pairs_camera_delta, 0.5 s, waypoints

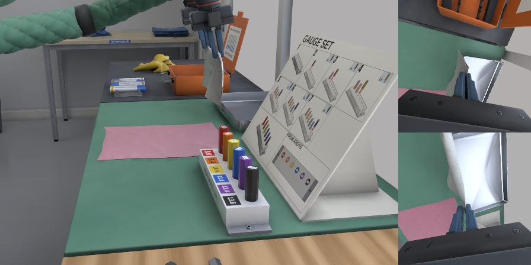R 52 -219 1212, 20 92 34, 97 -24 8, 7. L 22 -279 1390, 20 92 33, 97 -24 8, 2. Base. Camera 362, 0 -95 -31

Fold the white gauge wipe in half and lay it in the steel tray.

R: position x=+128 y=+4 z=-5 rotation rx=+1.3 ry=+3.3 rz=-10.1 grip=-2 | L: position x=+127 y=+4 z=-5 rotation rx=+1.4 ry=+2.7 rz=-10.1 grip=-1 | base forward=+0 left=+0 turn_left=+0.0
